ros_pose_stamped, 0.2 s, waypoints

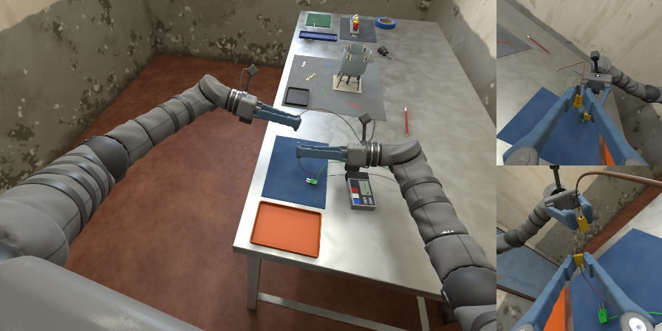R 614 57 894, -8 97 -21, 83 -6 -56, 14. L 668 97 946, 14 -96 -23, -88 -23 42, 14. Camera 93 27 1423, 61 22 -76, 34 -94 0
right_pose: {position: {x: 0.6144, y: 0.0566, z: 0.8939}, orientation: {x: -0.675, y: -0.386, z: -0.269, w: 0.569}}
right_gripper: {position: 0.0142}
left_pose: {position: {x: 0.6684, y: 0.0974, z: 0.9460}, orientation: {x: 0.693, y: -0.370, z: 0.365, w: 0.500}}
left_gripper: {position: 0.0141}

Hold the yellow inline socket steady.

right_pose: {position: {x: 0.6143, y: 0.0568, z: 0.8939}, orientation: {x: -0.675, y: -0.386, z: -0.269, w: 0.569}}
right_gripper: {position: 0.0001}
left_pose: {position: {x: 0.6537, y: 0.0926, z: 0.9437}, orientation: {x: 0.605, y: -0.275, z: 0.401, w: 0.631}}
left_gripper: {position: 0.0001}
